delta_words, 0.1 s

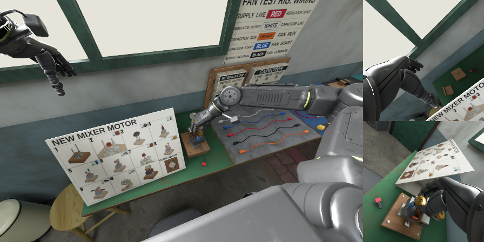R 82 434 317, 0 100 -1, -98 0 -18, 15, tips 8 26 104, 21 54 105, 6 53 105, -8 36 47, -18 35 43. L -305 171 292, 0 100 0, 31 0 -95, 81, tips 13 10 103, 18 -89 104, 3 -90 105, -11 -90 102, -24 -88 86. Base. Camera 1389, 0 75 66, 100 0 0

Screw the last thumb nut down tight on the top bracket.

R near 2 tipaway 0 close 15t509514496i498493498m499493497r500499501l500500500 L near 1 tipaway 0 B500500500
